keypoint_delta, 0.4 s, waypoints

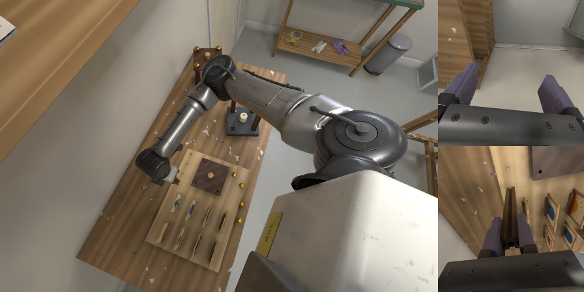R -196 668 140, 0 100 0, 94 1 -34, 21. L -346 573 -460, 0 100 0, -46 0 -89, 94. Base. Head -62 68. Camera 861, 0 93 37, 100 0 0

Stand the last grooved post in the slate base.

R579405594521501490483500509 L500500500 B500500500
